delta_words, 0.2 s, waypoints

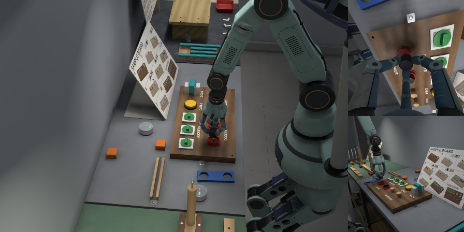R 160 1132 1260, -1 100 0, -67 0 74, 25, tips 0 -20 146, 18 10 146, -18 10 147. Base. Camera 1982, 0 64 77, 100 0 0

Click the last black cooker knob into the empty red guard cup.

R right 6 down 18 away 4 tipright 1 close 15t500509496i489493494m512492493 B501500500
